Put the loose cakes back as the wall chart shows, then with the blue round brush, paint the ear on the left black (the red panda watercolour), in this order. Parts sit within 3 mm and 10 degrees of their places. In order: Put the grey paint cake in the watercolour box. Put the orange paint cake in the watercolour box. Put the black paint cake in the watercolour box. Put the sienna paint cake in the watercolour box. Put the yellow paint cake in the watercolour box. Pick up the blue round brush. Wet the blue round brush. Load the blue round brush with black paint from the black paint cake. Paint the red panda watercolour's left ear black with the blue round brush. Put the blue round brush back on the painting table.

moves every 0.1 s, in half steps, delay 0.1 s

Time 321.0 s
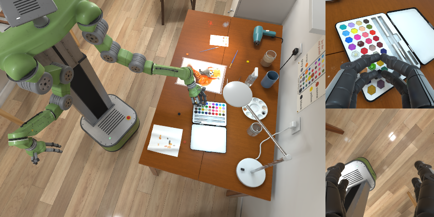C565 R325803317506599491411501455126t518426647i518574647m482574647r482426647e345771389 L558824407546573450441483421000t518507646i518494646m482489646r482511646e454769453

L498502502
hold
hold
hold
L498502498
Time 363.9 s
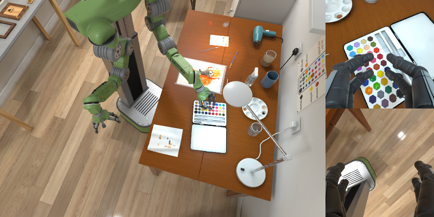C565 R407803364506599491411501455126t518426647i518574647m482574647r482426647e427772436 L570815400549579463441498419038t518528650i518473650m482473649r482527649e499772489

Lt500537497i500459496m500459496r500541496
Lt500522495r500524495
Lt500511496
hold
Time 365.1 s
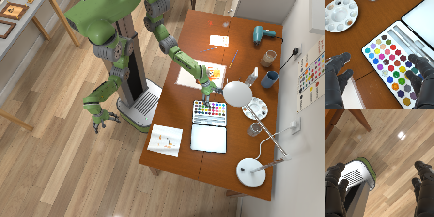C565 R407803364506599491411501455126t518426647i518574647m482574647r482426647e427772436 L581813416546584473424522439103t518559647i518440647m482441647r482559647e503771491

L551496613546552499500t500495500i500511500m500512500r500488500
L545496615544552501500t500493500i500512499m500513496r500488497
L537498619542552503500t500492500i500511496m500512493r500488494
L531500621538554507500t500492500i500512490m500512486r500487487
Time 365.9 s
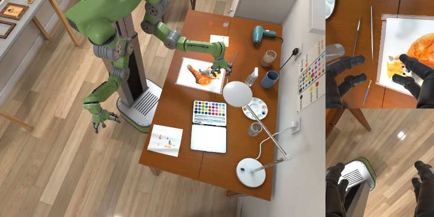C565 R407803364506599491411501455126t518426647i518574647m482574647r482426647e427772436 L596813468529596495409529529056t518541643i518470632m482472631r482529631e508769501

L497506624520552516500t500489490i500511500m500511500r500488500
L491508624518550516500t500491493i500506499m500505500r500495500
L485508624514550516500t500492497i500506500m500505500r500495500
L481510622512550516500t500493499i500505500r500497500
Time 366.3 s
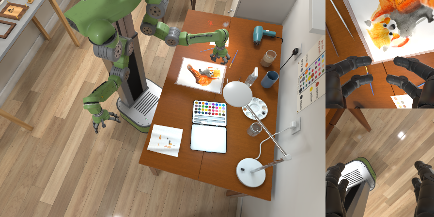C565 R407803364506599491411501455126t518426647i518574647m482574647r482426647e427772436 L594814495517599499426513566033t518528631i518480631m482481631r482519631e509769507

L477514621510548514500t500494500i500504500
Re500498500 L471518621506546514500t500495500e505514528
L471522611504542514500t500495500
L474524595502536512500t500495500
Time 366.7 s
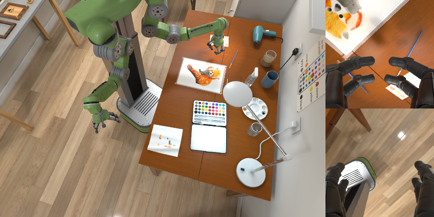C565 R407803364506599491411501455126t518426647i518574647m482574647r482426647e427771436 L589818521506600500454503589021t518521631i518484631m482484631r482516631e510771513

L480526570502528508500t500498499i500503499m500503499r500497499
L485530544502518506500t500498500i500500499m500500499r500500499
L491524522i500499500m500499500
Li500499500r500501500
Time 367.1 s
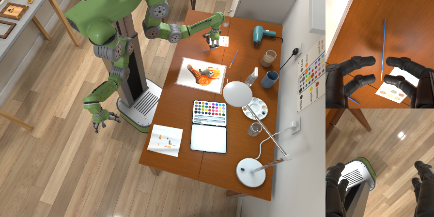C565 R407803364506599491411501455126t518426647i518574647m482574647r482426647e427771436 L585824534500600499471501596016t518517630i518485630m482485630r482515630e511773516

L498500500500500500500m500499501
hold
hold
L500518502
L500538502502500500500
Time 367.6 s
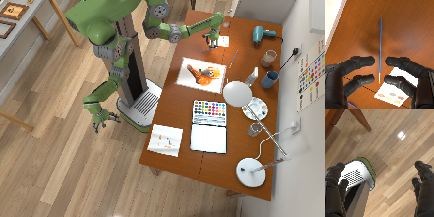C565 R407803364506599491411501455126t518426647i518574647m482574647r482426647e427771436 L584825535500600499471501596016t518516631i518484630m482484631r482516630e511774516

L500546502
L500542500502498498500
L498536500
L498530500
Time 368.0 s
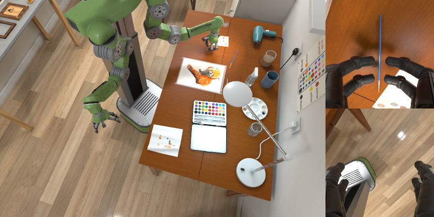C565 R407803364506599491411501455126t518426647i518574647m482574647r482426647e427771436 L585835535500600500470500595016t518516631i518484630m482484631r482516630e510777515

L498522500
L498514500
hold
L498504500
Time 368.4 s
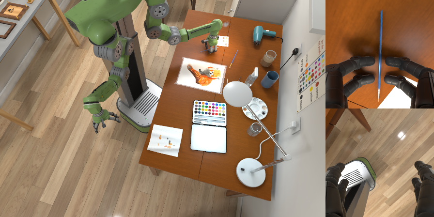C565 R407803364506599491411501455126t518426647i518574647m482574647r482426647e427771436 L585839535501600501470500595016t518516630i518484630m482484630r482516630e510778515

hold
Li500500501
Lt500497500i500502500m500503500r500498500
Lt500495500i500504500m500505500r500496500
Li500504500r500495500
Lt500497501i500504501m500505501
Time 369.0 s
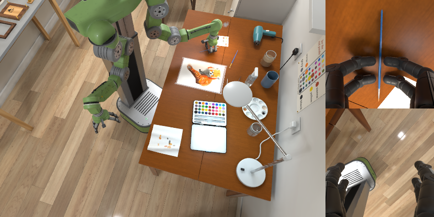C565 R407803364506599491411501455126t518426647i518574647m482574647r482426647e427771436 L585839535501600501470500595008t518512630i518487630m482488630r482513630e510778515

Lt500497501i500504501m500504501r500496501
Li500504501m500505501r500496501
Lt500497500i500505500m500505500r500495500
Lt500496500i500505500m500505500r500495500
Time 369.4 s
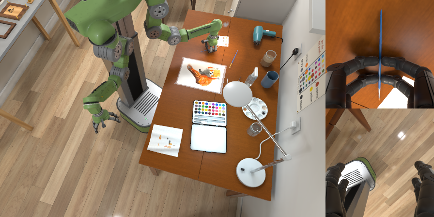C565 R407803364506599491411501455126t518426647i518574647m482574647r482426647e427771436 L585839535501600501470500595001t518509631i518492631m482492631r482509631e510778515

Lt500498500i500501500m500500499r500500499
Lt500499498i500503498m500504497r500496497
Lt500498497i500505496m500506496r500494496
L498502500t500498498
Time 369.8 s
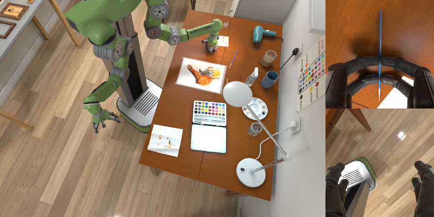C565 R407803364506599491411501455126t518426647i518574647m482574647r482426647e427771436 L585839535501600501470500595000t518508630i518492630m482492630r482508630e510778515

L498496500i500505498
L498486500
L498476500
L498462500t500497498i500506496m500507496r500492496
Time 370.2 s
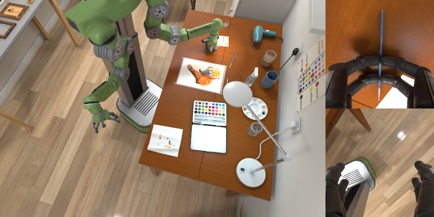C565 R407803364506599491411501455126t518426647i518574647m482574647r482426647e427771436 L585836535501600501470500595000t518508630i518493630m482493630r482508630e510777515

L498450500t500496498i500507496m500508496
L500448500m500509495r500491495
L500456502
L498474502
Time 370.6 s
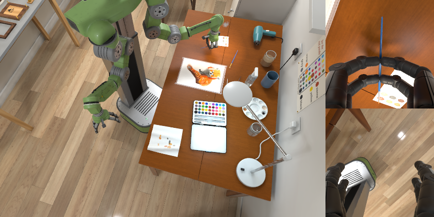C565 R407803364506599491411501455126t518426647i518574647m482574647r482426647e427771436 L585826535501600501470500595000t518508630i518493630m482493630r482508630e510774516

hold
hold
L500498500
L500496500t500495497i500510494m500511494r500489494
L500486500t500492495i500513491m500515491r500485491
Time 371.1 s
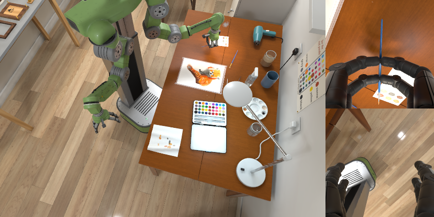C565 R407803364506599491411501455126t518426647i518574647m482574647r482426647e427771436 L585825535500600501470500595000t518508630i518493630m482493630r482508630e511773516

L498476500t500492494i500514490m500515490r500485490
L498482500t500491494m500516489r500484489
Li500515489r500483489
Lt500490493i500516488m500517488r500482488
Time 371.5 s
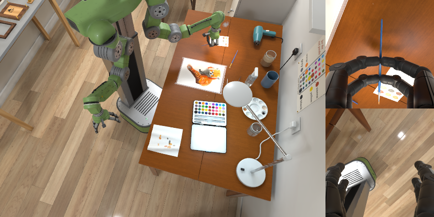C565 R407803364506599491411501455126t518426647i518574647m482574647r482426647e427771436 L585821535501600501470500595000t518508630i518493630m482493631r482508631e511772516

hold
Lt500489493i500517487m500519487r500481487
hold
L498498498t500489492i500519486m500520486r500480486
Lt500488491i500520485m500521485r500479485
hold
Lt500487490i500521483m500522483r500478483
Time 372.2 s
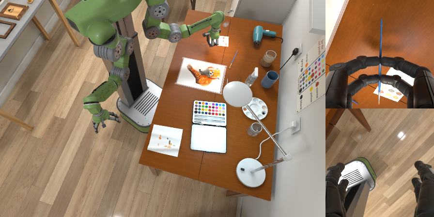C565 R407803364506599491411501455126t518426647i518574647m482574647r482426647e427771436 L585821535501600501470500595000t519507630i518493630m482493631r482508630e511772516

hold
Lt500486490i500522482m500523482r500476482
B503499500
Lt500486489i500523481m500524481r500475481 B513496500
B527493501
B539490501
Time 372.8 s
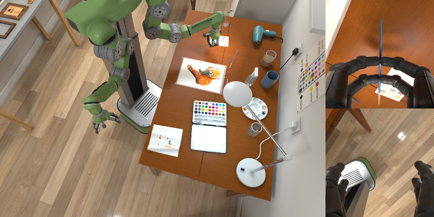C565 R410802361506599490411501455126t518426647i518574647m482574647r482426647e431771431 L587821532501600500470500595000t519507630i518493630m482493631r482508631e514772511

B548487501
B552486501
B551486502
B544488501
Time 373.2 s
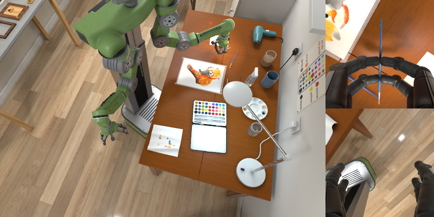C565 R425803340506599491411501454126t518426647i518574647m482574647r482426647e444771413 L602822512500600501470499595000t519507630i518493630m482493631r482508631e528772493

B534491501
B522494501
hold
hold
